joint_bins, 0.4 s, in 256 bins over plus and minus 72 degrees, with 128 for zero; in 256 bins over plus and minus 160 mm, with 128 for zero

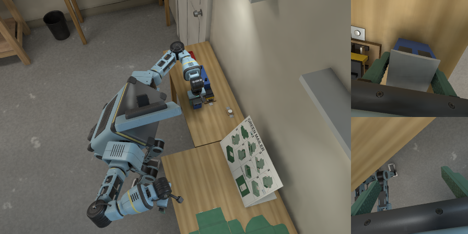R joints 48 108 13 121 119 -102 34, 349 -421 200, 0 0 -100, 0 -100 0, 110. L joints 133 71 -93 133 94 -91 -1, 391 302 34, 1 1 -100, -89 -45 -1, 68. Torso joints 281. Base. Camera 535 -773 1645, -14 50 -86, 98 20 -4

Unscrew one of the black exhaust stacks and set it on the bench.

128 128 128 128 128 128 128 255 140 126 142 122 147 112 114 158 128 128 128 128
